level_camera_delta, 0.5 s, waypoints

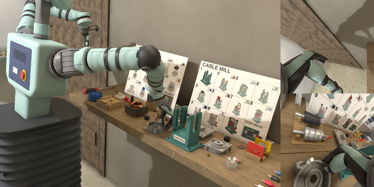R 147 588 1313, -21 98 3, 97 21 -12, 0, tips 13 33 104, 18 44 105, 4 43 105. L -309 350 1904, 0 100 0, 12 0 -99, 81, tips 13 10 103, 18 -89 104, 3 -90 105. Base. Camera 612, 2 32 95, 100 -6 0

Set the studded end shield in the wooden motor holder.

R500489500499499499500t505534478i497476486m500489493 L500500500500500500500t500500500i500500500m500500500 B500501500
